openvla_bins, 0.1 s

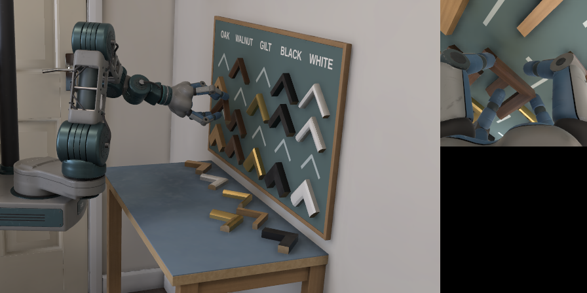R -12 -127 1908, 89 15 42, 44 -49 -76, 84, tips 0 -50 157, 34 0 154, 0 53 158, -33 0 154. Base. Camera 641, 5 -96 -27

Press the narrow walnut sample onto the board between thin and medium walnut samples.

135 119 128 132 132 116 110 128 128 128 128 128 128 128 128 128 128 128 128 128 128 128
